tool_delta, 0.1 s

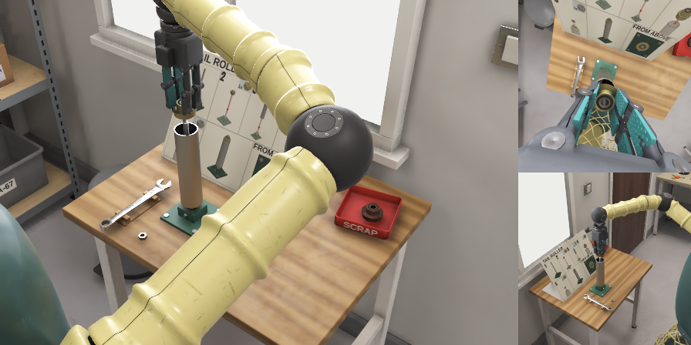R -149 640 1051, 0 100 -1, 81 -1 -59, 29. Camera 962, 0 62 78, 100 -1 0

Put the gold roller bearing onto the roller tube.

R500499511500500500471
